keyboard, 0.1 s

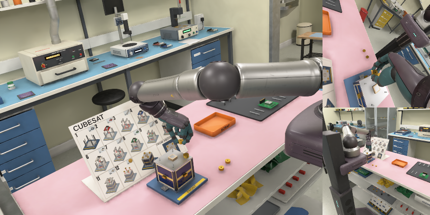R -8 565 951, 0 100 1, 100 0 -9, 11, tips 14 32 124, 24 58 125, 5 58 125, -10 43 56, -22 42 51. Base. Camera 1585, -6 41 91, 99 14 0

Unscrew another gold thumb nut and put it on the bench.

> d19 f4 w9 e11 x11 thumb 0 1 -1
